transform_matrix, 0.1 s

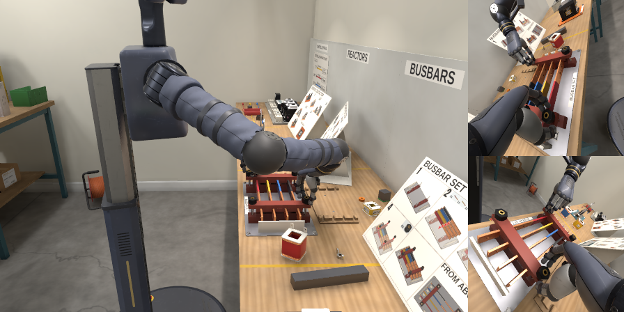R 483 -231 939, 0 0 -100, -14 99 0, 36, tips 15 21 124, 24 73 126, 6 73 125, -10 41 65, -21 39 59. L 364 26 939, -1 0 -100, -46 89 0, 36, tips 15 -21 124, 23 -72 125, 6 -72 126, -10 -40 66, -21 -40 59. Base. Camera 22 -1133 1464, 22 91 -36, 97 -24 -1
right matrix: -0.991 -0.136 0.001 0.483 -0.136 0.991 -0.004 -0.231 0.000 -0.004 -1.000 0.939; gripper: 0.036; thumb: 0.015 0.021 0.124; index: 0.024 0.073 0.126; middle: 0.006 0.073 0.125; ring: -0.010 0.041 0.065; little: -0.021 0.039 0.059
left matrix: -0.887 -0.462 -0.006 0.364 -0.462 0.887 -0.001 0.026 0.005 0.002 -1.000 0.939; gripper: 0.036; thumb: 0.015 -0.021 0.124; index: 0.023 -0.072 0.125; middle: 0.006 -0.072 0.126; ring: -0.010 -0.040 0.066; little: -0.021 -0.040 0.059
base: 0.000 0.000 0.000

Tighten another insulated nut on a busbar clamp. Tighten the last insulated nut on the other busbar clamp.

right matrix: -0.847 -0.531 0.001 0.483 -0.531 0.847 -0.003 -0.231 0.001 -0.003 -1.000 0.939; gripper: 0.037; thumb: 0.015 0.022 0.124; ring: -0.010 0.040 0.066
left matrix: -0.607 -0.795 -0.002 0.365 -0.795 0.607 -0.001 0.025 0.002 0.001 -1.000 0.939; index: 0.023 -0.073 0.125; little: -0.021 -0.039 0.060
